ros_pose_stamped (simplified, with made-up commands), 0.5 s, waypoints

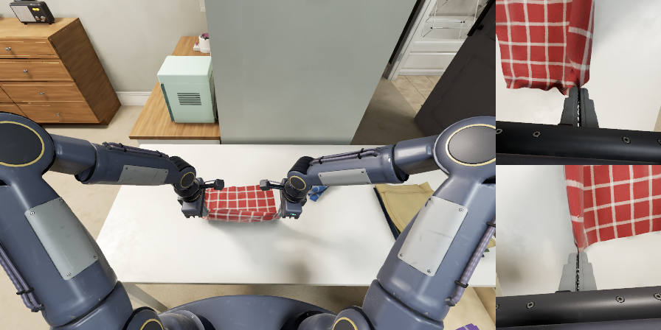R 426 -111 915, 7 14 -99, 100 -1 7, 1. L 427 145 916, 7 -14 -99, -100 0 -7, 2. Base. Head 0 49. Camera 52 0 1577, 66 0 -75, 0 -100 0
right_pose: {position: {x: 0.4257, y: -0.1107, z: 0.9154}, orientation: {x: -0.705, y: -0.705, z: -0.073, w: 0.025}}
right_gripper: {position: 0.0014}
left_pose: {position: {x: 0.4274, y: 0.1449, z: 0.9157}, orientation: {x: 0.703, y: -0.707, z: 0.072, w: 0.025}}
left_gripper: {position: 0.0016}
base: {forward: 0.0000, left: 0.0000, turn_left: 0.000}
head: {pan: 0.001, tilt: 0.849}

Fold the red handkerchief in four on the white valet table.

right_pose: {position: {x: 0.4021, y: -0.1107, z: 0.9088}, orientation: {x: -0.706, y: -0.704, z: -0.061, w: 0.038}}
right_gripper: {position: 0.0000}
left_pose: {position: {x: 0.4038, y: 0.1451, z: 0.9089}, orientation: {x: 0.704, y: -0.706, z: 0.060, w: 0.037}}
left_gripper: {position: 0.0000}
base: {forward: 0.0000, left: 0.0000, turn_left: -0.001}
head: {pan: -0.007, tilt: 0.849}
